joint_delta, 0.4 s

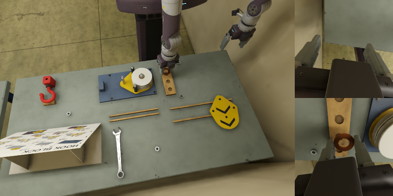R joints -32 33 54 84 4 9 15, 337 -13 89, 0 1 -100, 23 -97 -1, 42. L joints 35 32 30 121 -9 -3 -26, 280 341 149, 1 0 -100, -1 -100 0, 94. Torso joints 893. Base. Camera 792 -180 816, -39 6 -92, 15 99 0

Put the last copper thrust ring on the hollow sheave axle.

R650391515614480486406490 L501500500499500500499500
